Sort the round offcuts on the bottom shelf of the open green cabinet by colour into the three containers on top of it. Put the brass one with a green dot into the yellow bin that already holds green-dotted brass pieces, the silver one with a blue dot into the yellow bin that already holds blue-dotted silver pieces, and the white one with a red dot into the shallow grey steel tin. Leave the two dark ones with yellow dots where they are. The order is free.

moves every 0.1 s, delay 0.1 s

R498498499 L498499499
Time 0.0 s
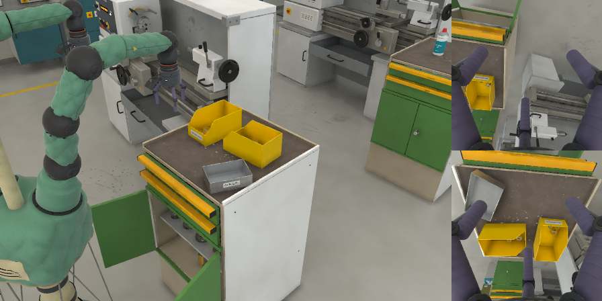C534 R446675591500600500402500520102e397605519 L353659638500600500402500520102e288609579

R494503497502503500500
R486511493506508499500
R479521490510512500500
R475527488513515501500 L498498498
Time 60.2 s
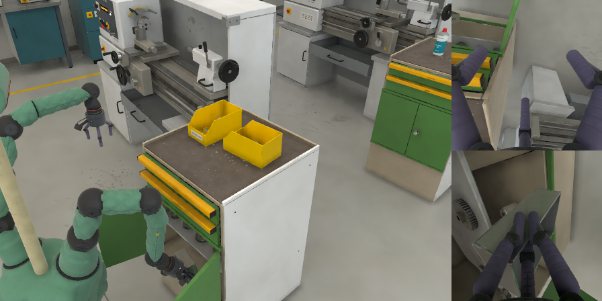C534 R454870550554581523466546418007e426737525 L353743638500600500402500520102e289692580

R490441491492490518500
R490442491494489517500
R491443493495490515500
R490443493496491513500
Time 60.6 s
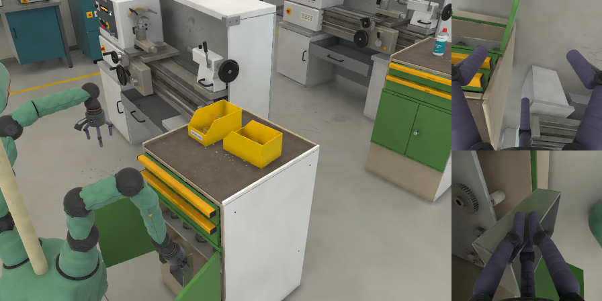C534 R450850546532593520469530410007e413712519 L353743638500600500402500520102e289692580

R489438494496491512500e456461487
R487433496498491510500e451465486
R486429498499491508500e447469485
R484429500500492506500e446473484
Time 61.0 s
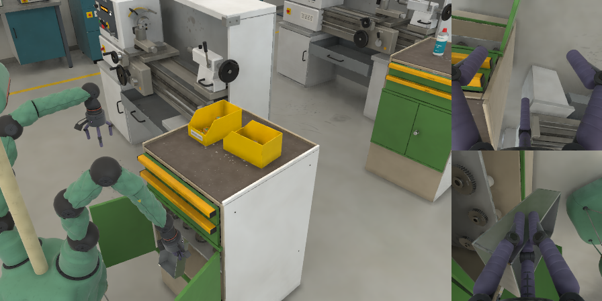C534 R446829544516597517476521405007e397697514 L353743638500600500402500520102e289692580

R483429502500493503500e444478482
R482430504501494500500e442483479
R482430506503495497500e440489476
R481431508504495496500e442496473
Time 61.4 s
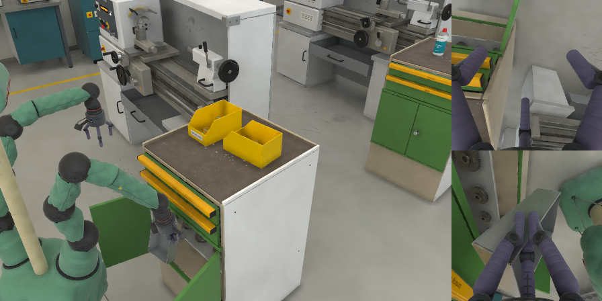C534 R440805544512598518483520403007e376688507 L353743638500600500402500520102e289692580

R481431510506496494500
R481431512507496493500
R480431512508496493500
R480430512509496493500
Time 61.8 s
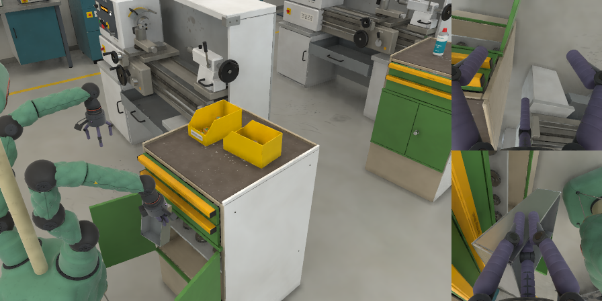C534 R433782548518595525490527404007e354687496 L353743638500600500402500520102e289693580

R481430512510497494500
R483429513511497493500
R488428514512499492500
R495427516513500491500
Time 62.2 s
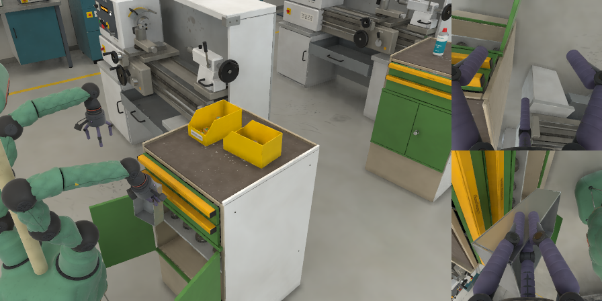C534 R426758552525590535496537407007e342693480 L353743638500600500402500520102e289693580

R504428517515503490500
R514432519517505489500
R524438519518508488500
R530446518516510488500
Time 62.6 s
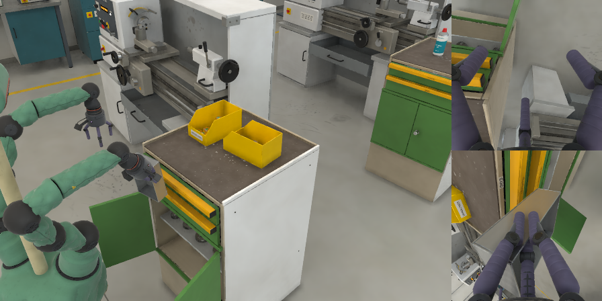C534 R429735558538579549498553415007e349700464 L353743637500600500402500520102e289693580

R532457515514510489500
R526470511511508491500
R515483506
R505492502503502497500
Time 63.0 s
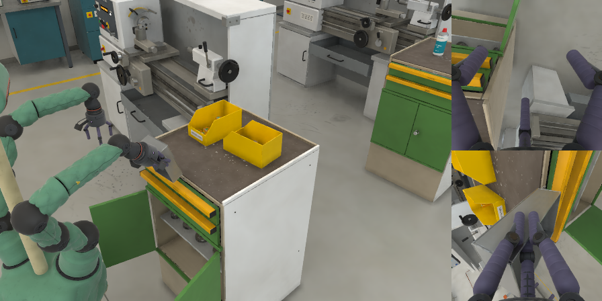C534 R440721563552566555497565424007e354700463 L353743638500600500402500520102e289693580

hold
hold
hold
R498497499505505505500
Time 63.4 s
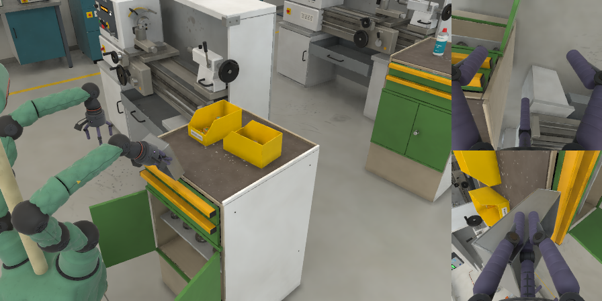C534 R441721564554564555497566425007e355700464 L353743637500600500402500520102e289693580

R498497499510511509500
R498497499515517515500
R498498499518521518500
R498498499521525521500
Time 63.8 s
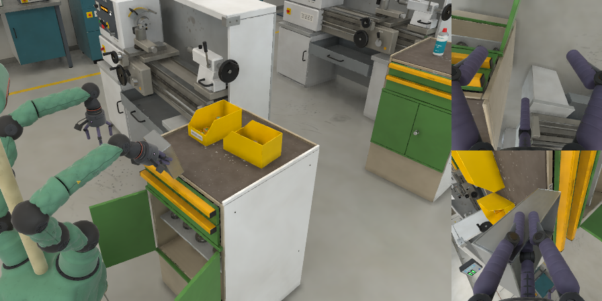C534 R441721564554564555478573435007e355700463 L353743637500600500402500520102e289693580

R498498499524527523500
R498497499526529525500
R498497499527530526500
R498497500527531527500
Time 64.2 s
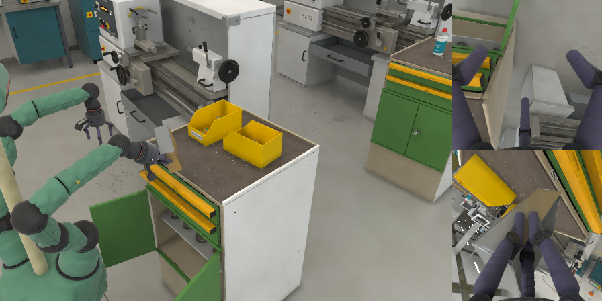C534 R441721563554564555440575471007e354700464 L353743637500600500402500520102e289693580

R498497499527531527500
R498497499527531527500
R498498499527531527500
R498498499526531526500
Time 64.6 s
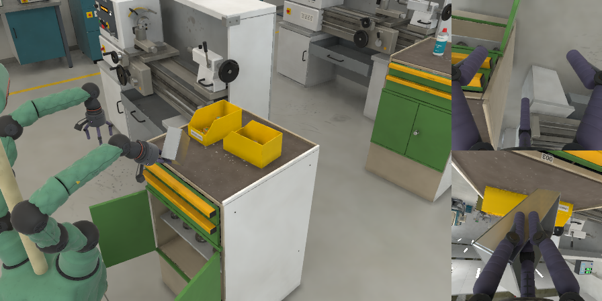C534 R441720563553564555417551521007e354700464 L353743638500600500402500520102e289693580

R498497499525530525500
R498497499524528524500
R498497500523527522500
R498498500521524519500
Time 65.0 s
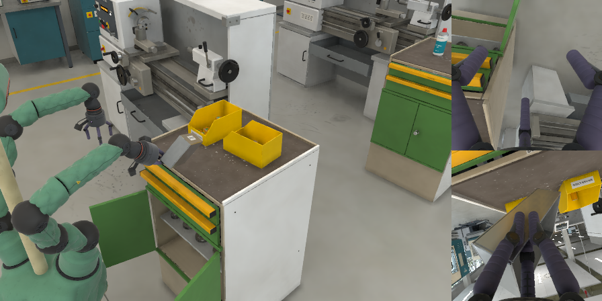C534 R441721563553565555422512562007e354700464 L353743637500600500402500520102e289693580

R499497500517520516500
R499497499513514511500
R500498500509510508500
R505501504508510505500
